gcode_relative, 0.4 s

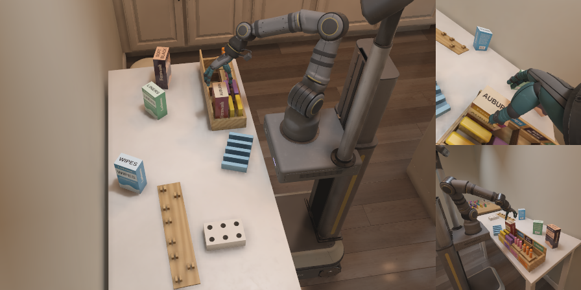R 341 -183 208, 1 24 -97, 100 1 1, 74, tips 13 -4 104, 18 82 105, 3 82 106. Base. Camera 534 1112 1373, -9 -64 -76, -99 14 1

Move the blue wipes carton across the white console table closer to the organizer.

G91 G1 X43.3 Y-21.5 Z54.9 A-14.0 B-0.5 C3.5 S73.6
